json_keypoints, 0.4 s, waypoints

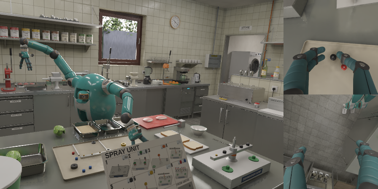R 385 -456 444, 0 0 -100, 0 100 0, 126, tips 0 -75 146, 12 74 147, -12 74 147. L 431 853 47, 8 66 -75, 91 -35 -21, 29, tips 0 24 145, 12 -22 146, -12 -23 147. Base. Camera 1499 1455 640, -84 -50 -19, -52 85 6
{"right": {"points": [385.6, -455.9, 564.1, 385.2, -529.2, 444.2, 385.3, -383.1, 443.9], "thumb": [0.0, -74.9, 145.6], "index": [11.5, 73.6, 146.7], "middle": [-11.5, 73.6, 146.7]}, "left": {"points": [420.9, 773.7, 136.3, 453.1, 844.5, 41.6, 408.1, 861.7, 52.0], "thumb": [0.0, 23.9, 145.4], "index": [11.5, -22.3, 146.4], "middle": [-11.5, -22.6, 146.5]}, "base": [0.0, 0.0, 0.000]}

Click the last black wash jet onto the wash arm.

{"right": {"points": [385.7, -455.9, 564.2, 385.3, -529.2, 444.3, 385.4, -383.1, 444.0]}, "left": {"points": [421.7, 773.9, 113.5, 453.3, 844.1, 18.2, 408.3, 861.4, 28.8], "thumb": [0.0, 23.2, 145.6], "index": [11.5, -22.5, 146.3], "middle": [-11.5, -22.6, 146.2]}, "base": [-0.1, 0.0, 0.000]}
